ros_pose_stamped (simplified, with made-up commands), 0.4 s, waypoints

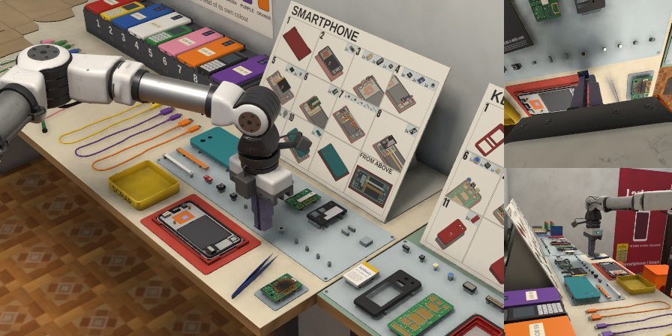R 714 -214 50, 1 0 -100, -23 -97 0, 6. Camera -232 -897 949, 67 49 -56, 57 -82 -5
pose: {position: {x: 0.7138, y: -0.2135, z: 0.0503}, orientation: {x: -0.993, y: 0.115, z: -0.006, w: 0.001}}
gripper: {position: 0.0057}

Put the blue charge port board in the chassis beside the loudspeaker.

pose: {position: {x: 0.6640, y: -0.1642, z: 0.0385}, orientation: {x: -0.991, y: 0.136, z: -0.002, w: 0.001}}
gripper: {position: 0.0000}
